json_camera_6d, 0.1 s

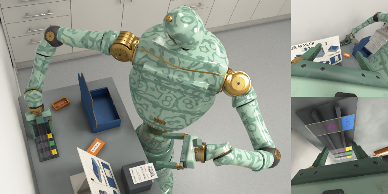R -496 177 1554, 8 91 41, 91 -23 33, 74. L 62 188 1154, -96 -3 29, 22 -72 66, 110. Base. Camera 1435, 15 -59 -80
{"right": {"position": [-0.496, 0.177, 1.554], "rotation": [-0.398, -0.350, 0.848, 0.914, -0.235, 0.331], "gripper": 0.074}, "left": {"position": [0.062, 0.188, 1.154], "rotation": [-0.187, -0.695, -0.695, 0.220, -0.719, 0.660], "gripper": 0.110}, "base": [0.000, 0.000, 0.000]}

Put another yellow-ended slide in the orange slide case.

{"right": {"position": [-0.492, 0.164, 1.538], "rotation": [-0.389, -0.356, 0.850, 0.918, -0.231, 0.323], "gripper": 0.070}, "left": {"position": [0.062, 0.188, 1.154], "rotation": [-0.187, -0.695, -0.695, 0.220, -0.719, 0.660], "gripper": 0.110}, "base": [0.000, 0.000, 0.000]}
